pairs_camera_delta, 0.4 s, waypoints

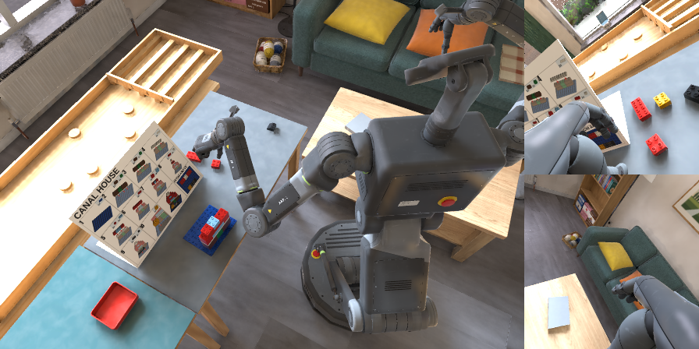R 578 -440 1171, 4 53 85, -5 -85 53, 96, tips 15 -12 123, 21 106 124, 4 106 125, -13 107 122, -28 104 102. L -189 -73 1315, 5 53 85, 97 17 -16, 43, tips 14 -17 124, 24 -75 125, 6 -76 125, -10 -40 65, -22 -39 59. Base. Camera 1207, -4 -53 -85

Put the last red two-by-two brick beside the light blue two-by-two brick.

R: position x=+0 y=-1 z=+1 | L: position x=+0 y=+0 z=+79 rotation rx=-0.3 ry=-1.4 rz=-2.4 grip=+1 thumb thumb_x=+0 thumb_y=+0 thumb_z=+0 index index_x=+0 index_y=+0 index_z=+0 middle middle_x=+0 middle_y=+0 middle_z=+0 ring ring_x=+0 ring_y=+0 ring_z=+1 little little_x=+0 little_y=+0 little_z=+0 | base forward=+0 left=+0 turn_left=+0.0
